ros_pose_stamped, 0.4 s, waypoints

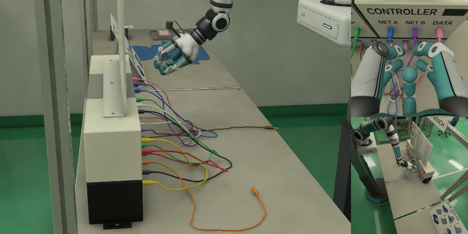R 559 -310 230, 75 0 -66, -53 -59 -61, 28, tips 0 -24 147, 23 -8 147, 12 17 147, 13 -17 93, -19 -6 147. Base. Camera 748 1464 716, -12 -93 -35, -99 13 0
pose: {position: {x: 0.5586, y: -0.3103, z: 0.2304}, orientation: {x: -0.813, y: 0.410, z: -0.368, w: 0.188}}
gripper: {position: 0.0283}
thumb: {thumb_x: 0.0000, thumb_y: -0.0244, thumb_z: 0.1469}
index: {index_x: 0.0226, index_y: -0.0079, index_z: 0.1468}
middle: {middle_x: 0.0119, middle_y: 0.0169, middle_z: 0.1467}
ring: {ring_x: 0.0128, ring_y: -0.0172, ring_z: 0.0934}
little: {little_x: -0.0194, little_y: -0.0060, little_z: 0.1467}
base: {forward: 0.0000, left: 0.0000, turn_left: 0.000}

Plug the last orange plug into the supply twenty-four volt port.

pose: {position: {x: 0.5398, y: -0.2583, z: 0.2189}, orientation: {x: -0.886, y: 0.206, z: -0.339, w: 0.241}}
gripper: {position: 0.0284}
index: {index_x: 0.0227, index_y: -0.0080, index_z: 0.1467}
middle: {middle_x: 0.0120, middle_y: 0.0173, middle_z: 0.1459}
ring: {ring_x: 0.0125, ring_y: -0.0173, ring_z: 0.0937}
little: {little_x: -0.0192, little_y: -0.0061, little_z: 0.1467}
